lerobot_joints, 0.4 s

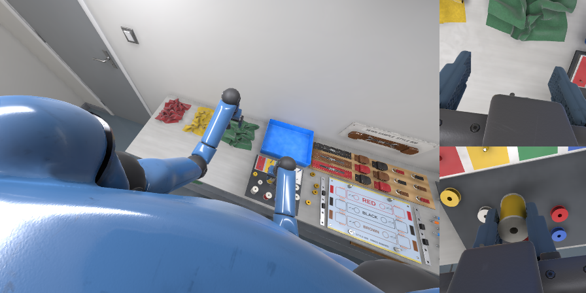R joints -8 -1 93 0 -92 8, 428 -170 897, 0 0 -100, 0 -100 0, 32. L joints -8 22 96 -2 -107 8, 587 148 1085, 20 0 -98, 0 -100 0, 94. Torso joints 845. Base. Camera 90 23 1752, 44 17 -88, 36 -93 0
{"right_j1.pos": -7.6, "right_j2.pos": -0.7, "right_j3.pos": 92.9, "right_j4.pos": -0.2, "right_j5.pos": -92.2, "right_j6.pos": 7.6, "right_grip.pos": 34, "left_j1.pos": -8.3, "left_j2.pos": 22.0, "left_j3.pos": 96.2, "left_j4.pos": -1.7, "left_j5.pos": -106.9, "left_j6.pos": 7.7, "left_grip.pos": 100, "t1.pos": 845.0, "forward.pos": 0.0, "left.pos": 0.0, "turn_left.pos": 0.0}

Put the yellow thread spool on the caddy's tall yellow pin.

{"right_j1.pos": -7.9, "right_j2.pos": 10.7, "right_j3.pos": 86.4, "right_j4.pos": -0.2, "right_j5.pos": -97.2, "right_j6.pos": 7.9, "right_grip.pos": 19, "left_j1.pos": -8.3, "left_j2.pos": 22.1, "left_j3.pos": 96.1, "left_j4.pos": -1.7, "left_j5.pos": -106.9, "left_j6.pos": 7.7, "left_grip.pos": 100, "t1.pos": 845.0, "forward.pos": -0.1, "left.pos": 0.1, "turn_left.pos": 0.0}
